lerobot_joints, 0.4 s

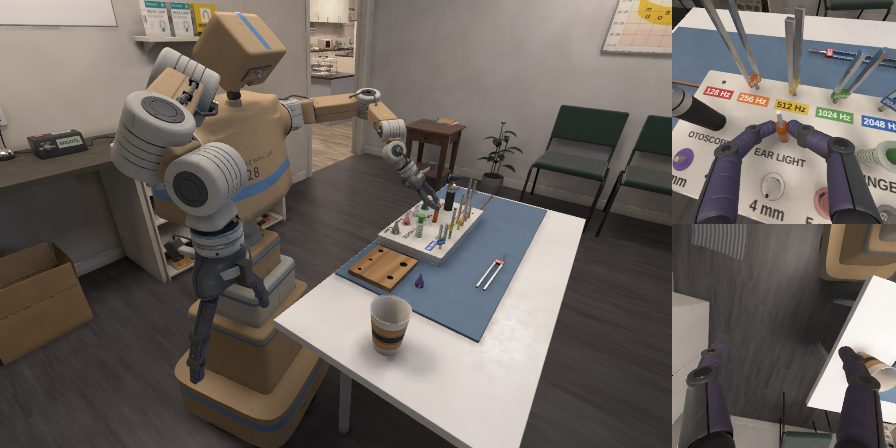R joints 138 14 124 67 65 57 100, 417 -527 251, 0 0 -100, 0 100 0, 126, tips 0 -74 146, 0 74 147. L joints 103 47 -111 102 -49 -33 -131, 576 324 109, 70 5 -72, 3 -100 -3, 9, tips 0 10 144, 0 -15 146. Torso joints 383. Base. Camera 692 -802 634, -35 80 -49, 91 41 2
{"right_j1.pos": 138.3, "right_j2.pos": 14.1, "right_j3.pos": 123.8, "right_j4.pos": 66.9, "right_j5.pos": 65.5, "right_j6.pos": 56.9, "right_j7.pos": 99.9, "right_grip.pos": 100, "right_thumb_x.pos": 0.0, "right_thumb_y.pos": -74.4, "right_thumb_z.pos": 146.1, "right_index_x.pos": 0.0, "right_index_y.pos": 73.6, "right_index_z.pos": 146.7, "left_j1.pos": 103.3, "left_j2.pos": 46.8, "left_j3.pos": -111.3, "left_j4.pos": 102.0, "left_j5.pos": -48.5, "left_j6.pos": -33.4, "left_j7.pos": -131.5, "left_grip.pos": 7, "left_thumb_x.pos": 0.0, "left_thumb_y.pos": 10.5, "left_thumb_z.pos": 144.2, "left_index_x.pos": 0.0, "left_index_y.pos": -15.3, "left_index_z.pos": 145.8, "t1.pos": 382.6, "forward.pos": 0.0, "left.pos": 0.0, "turn_left.pos": 0.0}

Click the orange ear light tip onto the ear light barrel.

{"right_j1.pos": 138.3, "right_j2.pos": 14.0, "right_j3.pos": 123.7, "right_j4.pos": 67.0, "right_j5.pos": 65.5, "right_j6.pos": 56.8, "right_j7.pos": 99.8, "right_grip.pos": 100, "right_thumb_x.pos": 0.0, "right_thumb_y.pos": -74.4, "right_thumb_z.pos": 146.1, "right_index_x.pos": 0.0, "right_index_y.pos": 73.6, "right_index_z.pos": 146.8, "left_j1.pos": 103.2, "left_j2.pos": 46.9, "left_j3.pos": -111.3, "left_j4.pos": 102.0, "left_j5.pos": -48.3, "left_j6.pos": -33.4, "left_j7.pos": -131.6, "left_grip.pos": 12, "left_thumb_x.pos": 0.0, "left_thumb_y.pos": 13.5, "left_thumb_z.pos": 144.2, "left_index_x.pos": 0.0, "left_index_y.pos": -18.3, "left_index_z.pos": 145.8, "t1.pos": 382.6, "forward.pos": 0.0, "left.pos": 0.0, "turn_left.pos": 0.0}
